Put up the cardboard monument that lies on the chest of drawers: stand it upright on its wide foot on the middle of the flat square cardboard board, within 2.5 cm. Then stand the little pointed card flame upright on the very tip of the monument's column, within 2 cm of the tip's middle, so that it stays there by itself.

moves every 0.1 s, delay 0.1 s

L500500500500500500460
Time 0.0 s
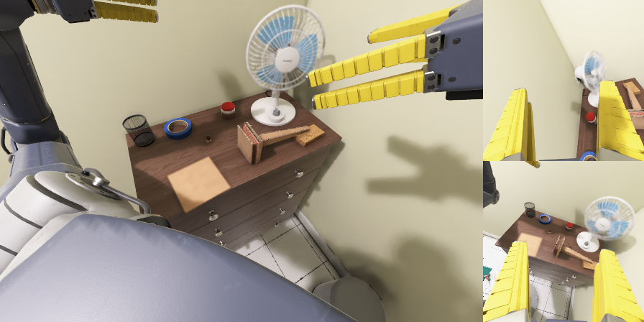C552 R534527311451552570577488562110e641532267 L446514372569507572565538435110e368587326

L501504500499501501460
L502511501498503503460
L504523502495505506500
L506535503493507509460
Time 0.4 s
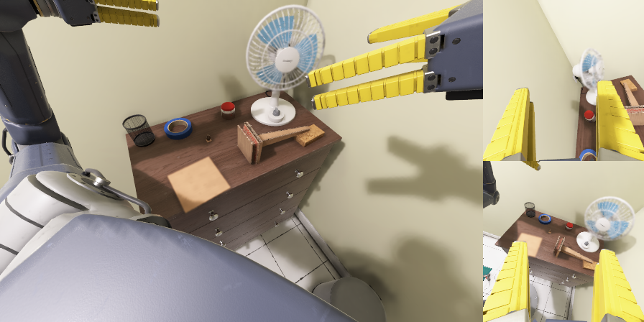C552 R534527311451552570577488562110e641532267 L446517372570511570562539432100e368588325

L507543502491509511460
L508546502490510512467
L508547503490511513500
L508547503490511513500
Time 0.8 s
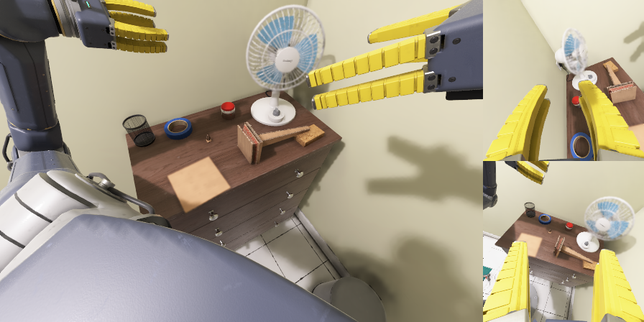C552 R534527311451552570577488562110e642532267 L450536373576531557545538419049e367592321

L508547503490510513500
L508547503490510513500
L507546503490510513500e494489498
L507546503490510513500
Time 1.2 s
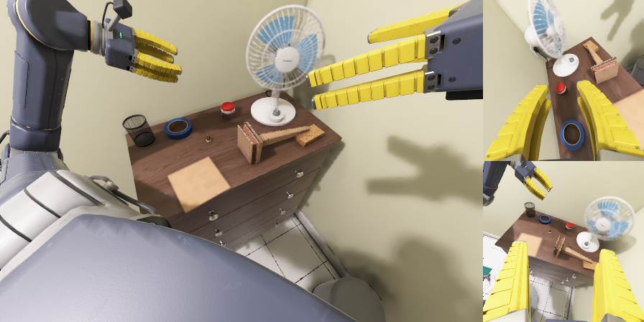C552 R534527311451552570577488562110e641532267 L453556375575553539525532408049e363590318

L507546502490510513500
L507547502490510513500
L507546503490510513500
L507545503490510512500e499472513
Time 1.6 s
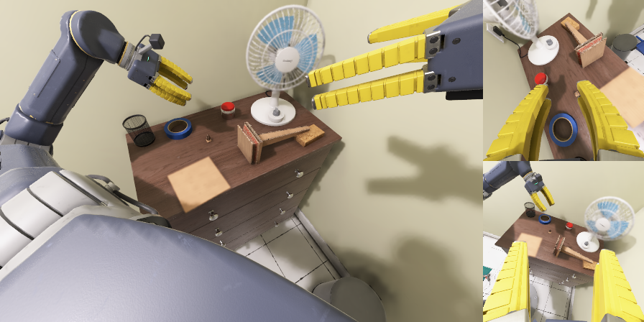C552 R534527311451552570577488562110e641532267 L456577376568571518505520402049e361583318

L507545502491510512500e503476515
L506544502492509511500e510491518
L507542501493507509500e515506518
L509541500494506507500e516515514
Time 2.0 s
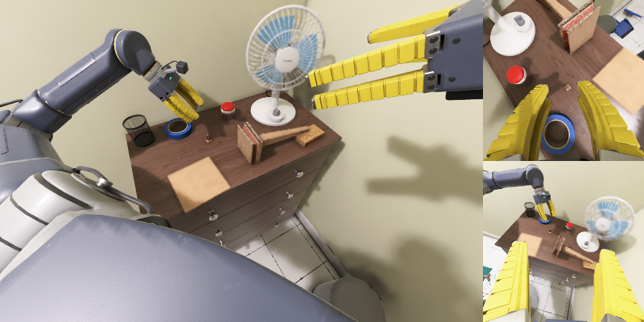C552 R534527311452552570577488562110e641532267 L459596377556583499488506401049e362574325

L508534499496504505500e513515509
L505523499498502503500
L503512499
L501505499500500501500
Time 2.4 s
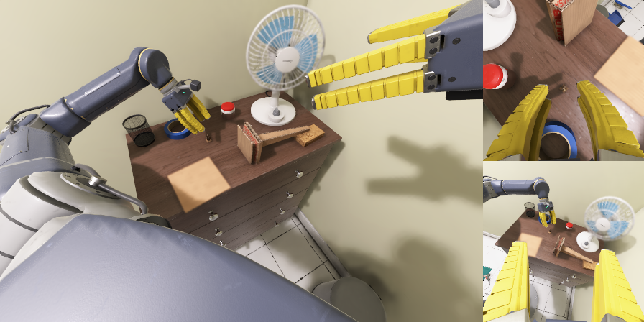C552 R534527311451552570577488562110e641532267 L462609376550586491483500402049e367580329

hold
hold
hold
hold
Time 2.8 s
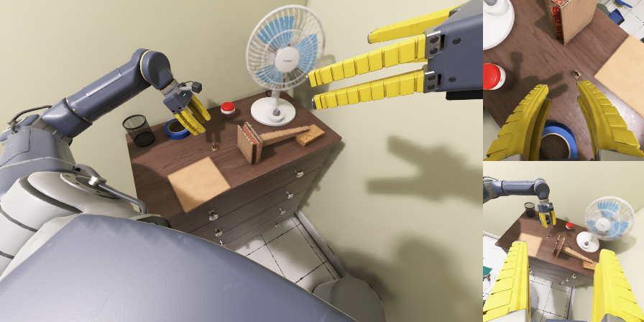C552 R534527311451552570577488562110e642532267 L462610376550586491483500402049e368580329

L503500496
L507500490
L512500482
L516500476
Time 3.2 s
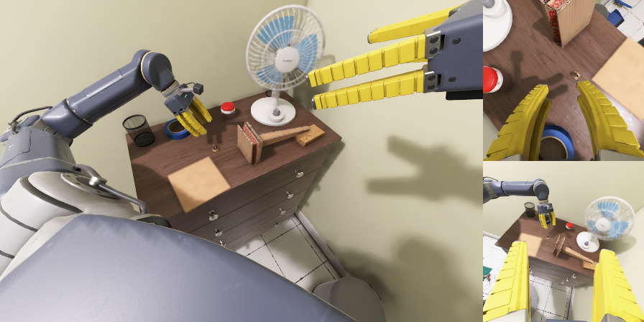C552 R534527311451552570577488562110e641532267 L464610373550586491483500401049e368581329

L518499473
L517500474500500501500e506510502
L513500480
L509500487
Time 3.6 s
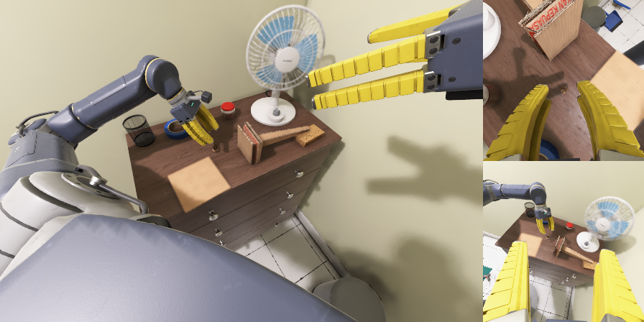C552 R534527311451552570577488562110e641532267 L472610362549587492483500401049e369584329

L504500494
L501500498
hold
hold
L501504502500500500495
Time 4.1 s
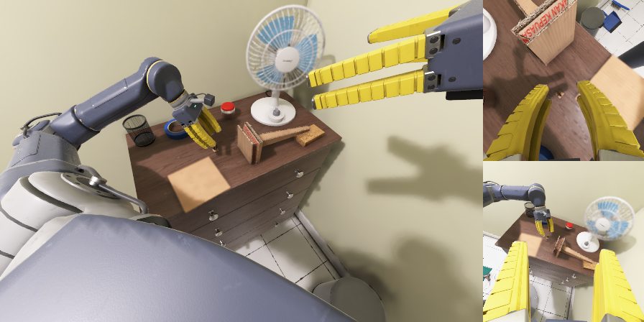C552 R534527311451552570577488562110e641532267 L473610360549587492483500401049e370585330

L502509503500499500500
L504515505500497499500
L504520507500496499500
L504522506500497500500
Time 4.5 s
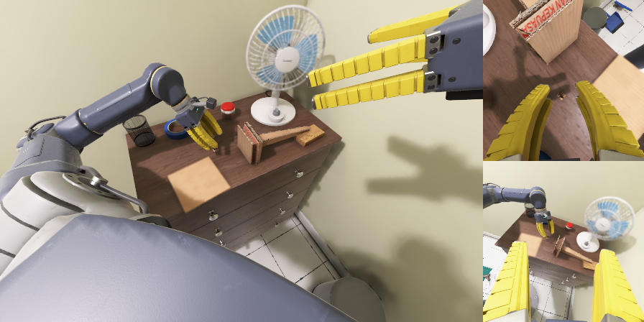C552 R534527311451552570577488562110e641532267 L474614361550586493485500401045e371587329

L505520505500498500500
L505517502
L503514500
L502510500
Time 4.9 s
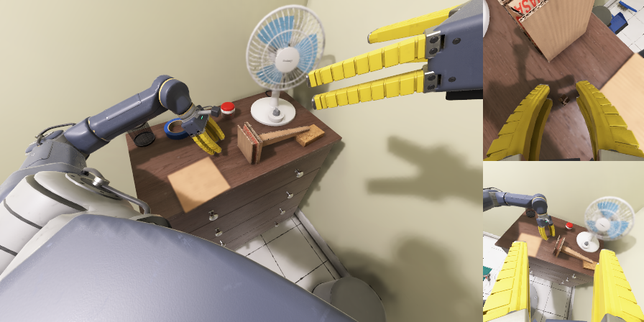C552 R534527311451552570577488562110e641532267 L476623363550586494488500401045e372592328

L501506500
hold
hold
hold
L500500500500499500462
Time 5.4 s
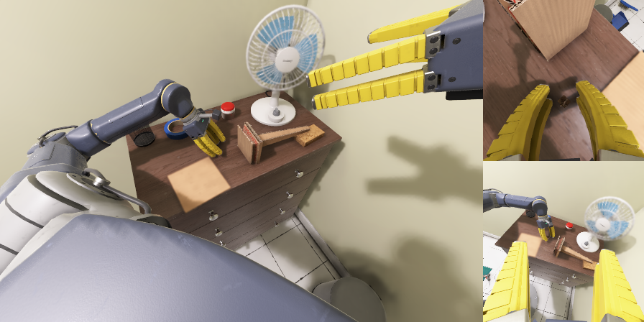C552 R534527311451552570577488562110e641532267 L477625363550586494488500401045e373594328

Le502504499
hold
hold
L500500500
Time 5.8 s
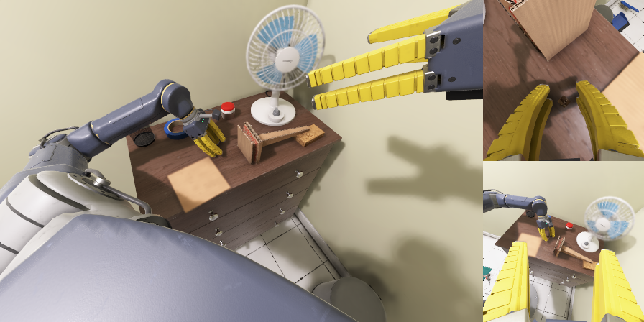C552 R534527311451552570577488562110e641532267 L477625363550586494489500401042e373595327

hold
hold
hold
hold
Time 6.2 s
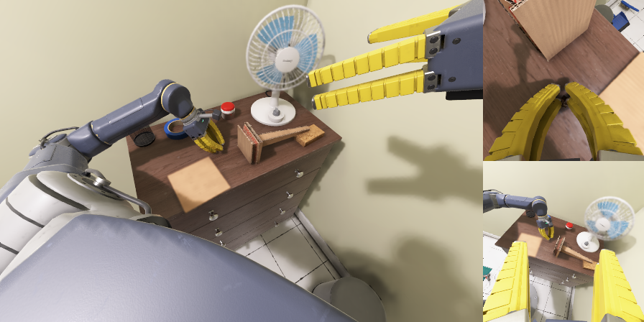C552 R534527311451552570577488562110e641532267 L477625363550586494489500401008e373595327

hold
hold
hold
R500505505500497499460 L500493500
R501512511500494497460 L500485500500501500500
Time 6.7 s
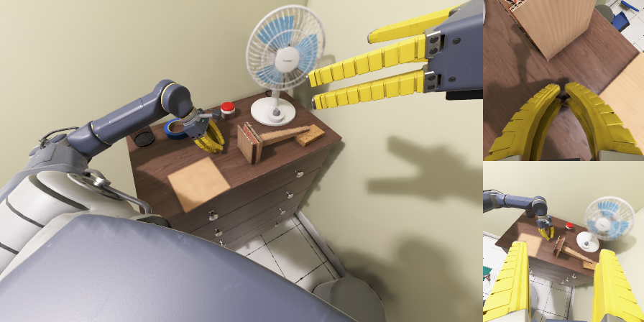C552 R534527311451552570577487563110e642532267 L477625363550586494489500401007e373595327

R502522519500489496460 L498473500
R501529525499485494500 L494463499
R501533529499483493460 L486457497
R501534530500482493467 L479454495e485470498
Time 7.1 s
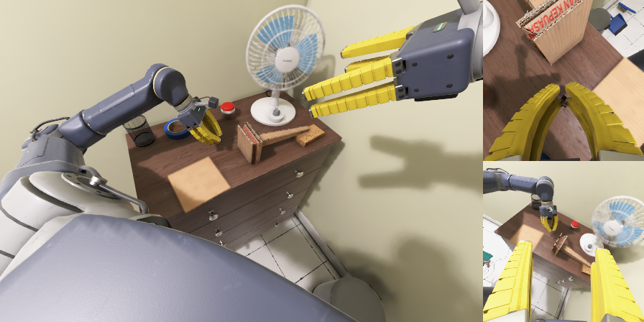C552 R535538320443557560563483576093e642543268 L475612363550586494488500401007e372589330

R502535530500483493500 L475452494e482467494
R503535530500483493500 L474453494e481464492
R502534530500482493500 L473453494e480462489
R502534530500482492500 L473452493e482463488
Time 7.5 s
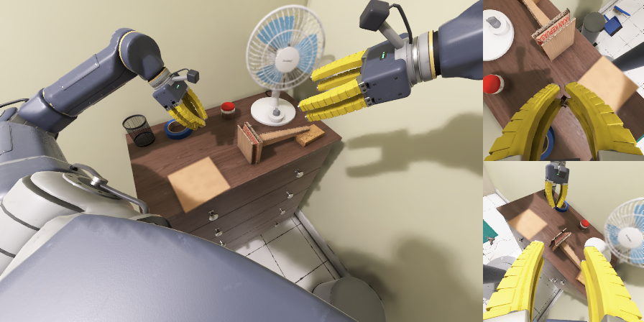C552 R536553334436563543538478590067e641554270 L464591360550586494488500401007e364574327

R502535531500482492500 L473452493e486470488
R502535531500483492500 L473453494e491480491
R503535530500483492500 L473453494e494486495
R502534530500482492500 L473453494e496487497
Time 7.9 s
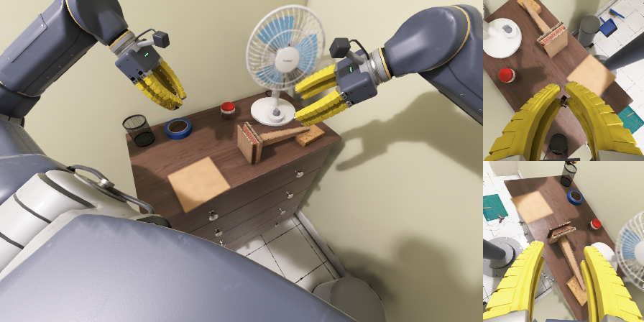C552 R536568347434571525510476597067e635557276 L452570357550586494488500401007e358561323

R502534530500482492500 L473454494
R502534530500483492500 L475457495
R502535529500484493500 L481467496
R501535526501484493500 L488479498
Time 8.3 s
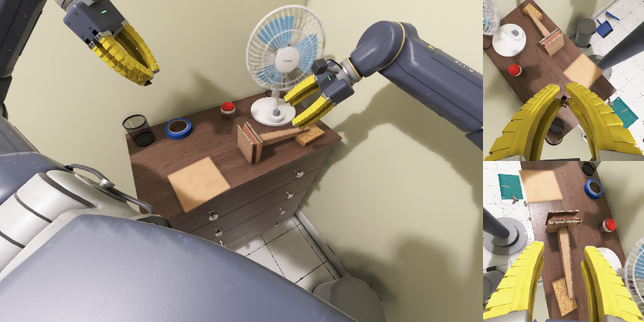C552 R537583360438578506481477596067e625556287 L441550355550586494488500401007e356555321

R497536518501487494500 L494491499
R494534510501491495500
R494528504501495497500 L500500500
R495518501500498498500
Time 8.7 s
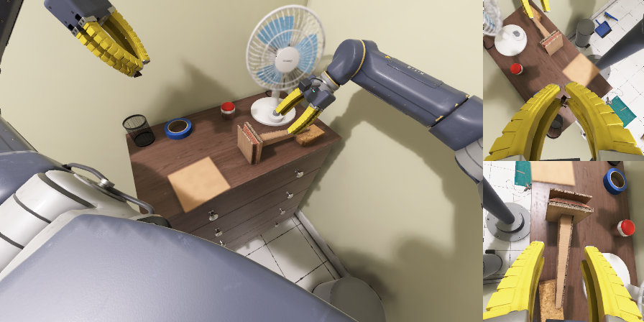C552 R536598367443582496463479591067e614557295 L439547354550586494488500401007e356552321

R498509499
hold
R500500500
hold
R499501500501500500493
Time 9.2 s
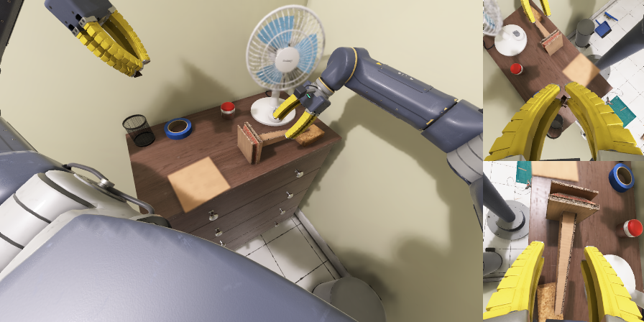C552 R535602367444583495462480590067e612559296 L439547354550586494488500401007e356552321

R498506501
R496513502
R493522503
R491529504
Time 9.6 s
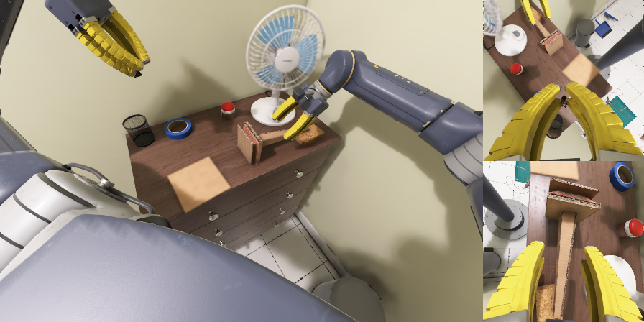C552 R534605367444583496462479590067e611561296 L439547354550586494488500401007e356552321

R491529505
R492524504
R495516502
R497509501
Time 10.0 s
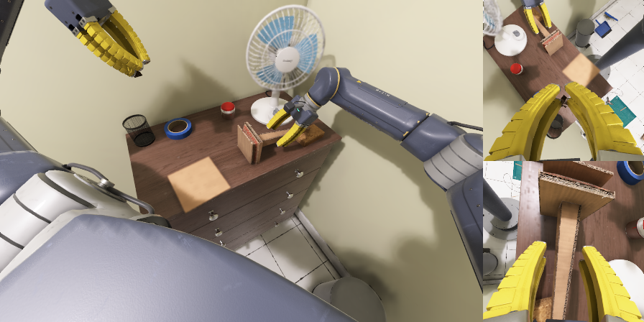C552 R530616369444583496462479590061e607567297 L439547354550586494488500401007e356552321

R499504500
R500501500500499500500
hold
R500500500500500500500
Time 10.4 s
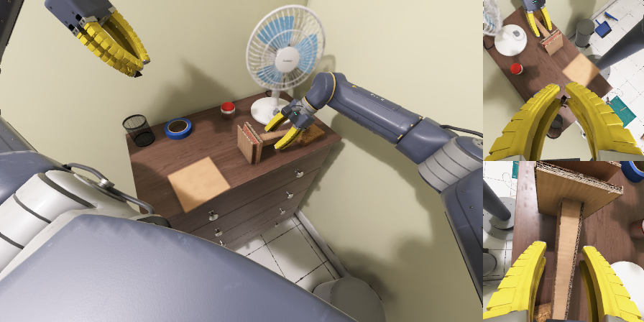C552 R530619369444583496461479590061e606569298 L439547354550586494488500401007e356552321

hold
R500500500500500500464
R500500500
hold
hold
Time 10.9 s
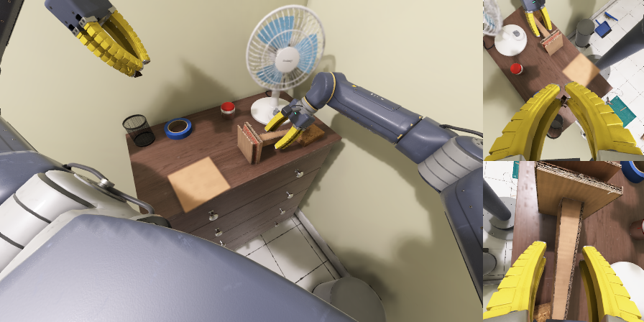C552 R530619369444583496461479590060e606569298 L439547354550586494488500401007e356552321

hold
hold
hold
hold
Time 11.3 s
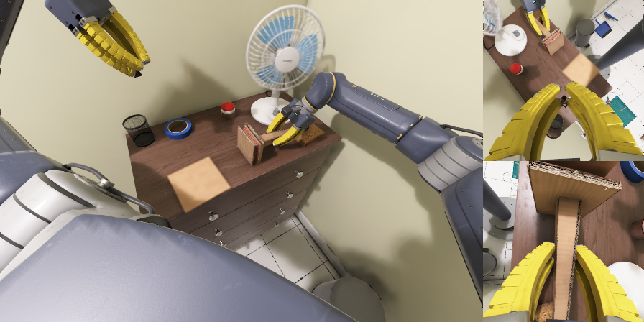C552 R530619369444583496461479590030e606569298 L439547354550586494488500401007e356552321

R500499500
R500495500
R500489500
R498481499502499500500e502493500
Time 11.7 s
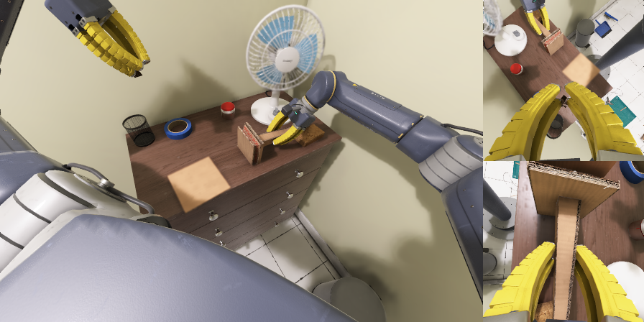C552 R530617369444583496461479590029e606568298 L439547354550586494488500401007e356552321

R495476497504497500500
R490477494507493499500
R485481492510490499500
R481484490513489499500
